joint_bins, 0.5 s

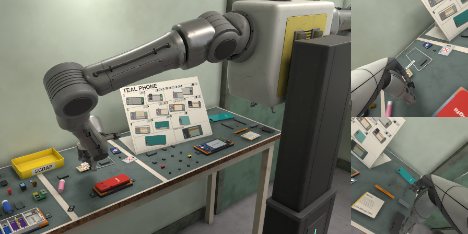R joints -6 95 -57 123 -20 -30 111, 369 -466 132, 0 0 -100, 100 -3 0, 104, tips 9 -10 133, 25 112 135, 7 113 135, -11 113 131. L joints 27 74 -80 102 -5 -23 89, 511 400 47, 0 0 -100, -98 22 0, 4, tips 17 -36 123, 19 -66 124, 7 -47 77, -11 -44 68. Torso joints 899. Base. Camera -518 901 697, 69 -62 -37, -66 -75 2

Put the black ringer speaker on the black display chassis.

128 127 128 127 128 128 128 255 128 128 128 128 128 128 128 128 128 128 128 128 143 108 108 154 121 115 105 4 128 128 128 128 128 128 128 128 128 128 128 128 129 128 128 128
